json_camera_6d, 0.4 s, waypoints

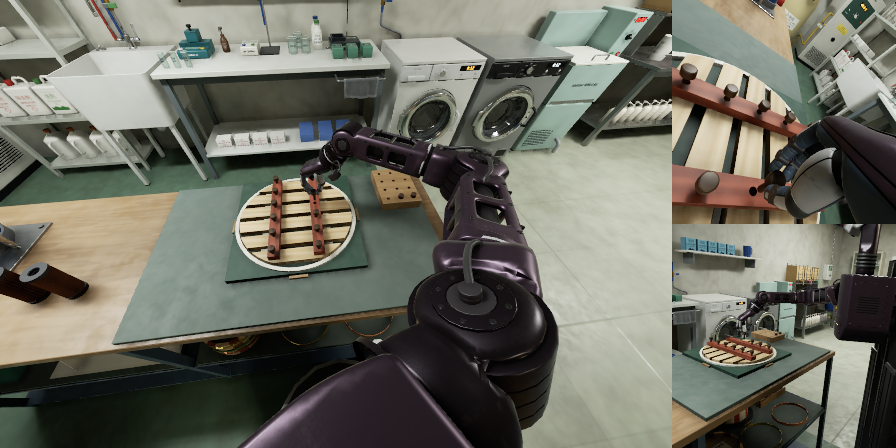R -66 -98 656, 0 62 78, -94 -27 22, 10, tips 13 27 104, 20 50 106, 5 50 105, -9 36 47, -18 35 42. Base. Head -38 52. Camera 570, 0 -62 -78
{"arm": {"position": [-0.066, -0.098, 0.656], "rotation": [-0.346, 0.735, -0.583, -0.938, -0.271, 0.216], "gripper": 0.010, "thumb": [0.013, 0.027, 0.104], "index": [0.020, 0.050, 0.106], "middle": [0.005, 0.050, 0.105], "ring": [-0.009, 0.036, 0.047], "little": [-0.018, 0.035, 0.042]}, "base": [0.000, 0.000, 0.000], "head": [-0.668, 0.900]}

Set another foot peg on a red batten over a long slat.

{"arm": {"position": [-0.065, -0.088, 0.668], "rotation": [-0.346, 0.735, -0.583, -0.938, -0.271, 0.216], "gripper": 0.000, "thumb": [0.015, 0.047, 0.096], "index": [0.018, 0.038, 0.101], "middle": [0.005, 0.042, 0.101], "ring": [-0.009, 0.036, 0.046], "little": [-0.018, 0.035, 0.042]}, "base": [0.000, 0.000, 0.000], "head": [-0.668, 0.900]}
